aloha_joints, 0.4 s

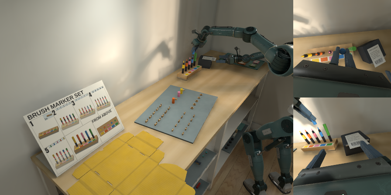R joints 79 -9 -114 47 -45 -16 -34, 654 209 107, 67 72 -18, 73 -68 0, 110. L joints 104 -5 110 51 -97 -59 147, 685 441 194, 48 13 -87, 27 -96 0, 17. Torso joints 352. Base. Camera -836 1264 795, 82 -23 -53, -27 -96 0
[1.811, -0.080, 1.917, 0.890, -1.690, -1.022, 2.572, 0.15, 1.385, -0.165, -1.997, 0.816, -0.783, -0.282, -0.600, 1.00, 0.352, 0.000, 0.000, 0.000]

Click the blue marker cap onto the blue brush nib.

[1.800, -0.078, 1.919, 0.881, -1.680, -1.012, 2.573, 0.00, 1.385, -0.165, -1.996, 0.815, -0.785, -0.282, -0.599, 1.00, 0.352, 0.000, 0.000, 0.000]
